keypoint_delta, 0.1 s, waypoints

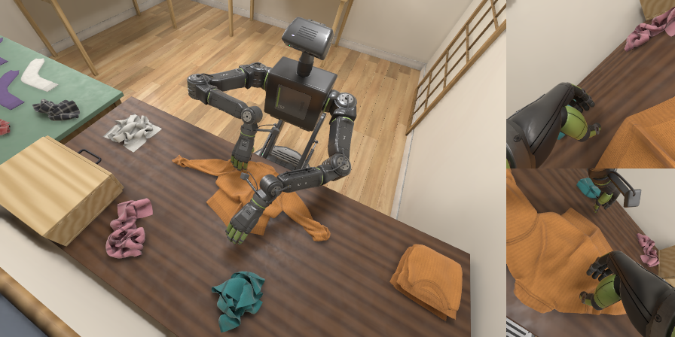R 12 799 568, 5 99 14, -35 15 -93, 36, tips 15 21 125, 21 72 125, 4 72 125, -13 73 122, -28 75 109. L -24 817 272, -20 95 -22, 64 30 70, 35, tips 15 -22 124, 21 -72 125, 4 -72 125, -13 -73 122, -28 -75 109. Base. Camera 886, 4 83 56, 100 -5 0

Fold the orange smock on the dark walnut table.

R439495452493507481494498489t500500500i500500500m500500500r501500500l500500500 L535493508512502513507506503t500500500i500500500m500500500r500500500l500500500 B500500500
